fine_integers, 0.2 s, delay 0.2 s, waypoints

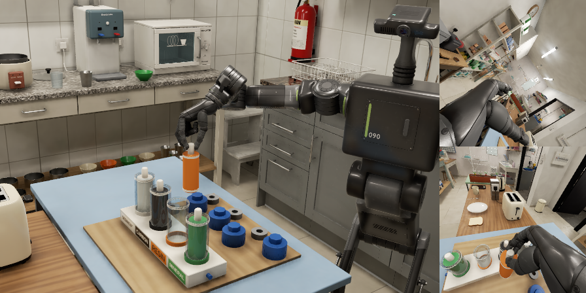R 493 -448 1117, 40 23 -89, 50 -87 0, 11, tips 15 34 124, 25 59 126, 6 60 125, -10 41 57, -22 41 52. L 517 218 1237, 31 -94 16, -94 -33 -5, 96, tips 15 12 123, 21 -106 124, 4 -106 125, -13 -107 122, -28 -104 102. Base. Camera 1593 293 1610, -81 -47 -35, -52 85 4
49282,-44757,111709,-28419,-7592,-6908,1099,1451,3381,12439,2480,5948,12601,630,6012,12524,-974,4099,5714,-2151,4050,5163,51650,21792,123666,12870,-9792,15734,9600,1504,1197,12309,2112,-10564,12424,397,-10617,12530,-1256,-10691,12154,-2814,-10436,10223,0,0,0

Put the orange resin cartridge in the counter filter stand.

57155,-42305,117709,-26794,-11352,-6359,0,1704,5161,11830,2251,4938,12268,589,5182,12127,-1068,4262,5561,-2107,4038,5175,51690,21793,123676,12859,-9794,15738,9600,1502,1195,12310,2112,-10562,12425,397,-10616,12531,-1257,-10692,12153,-2815,-10435,10223,66,17,6
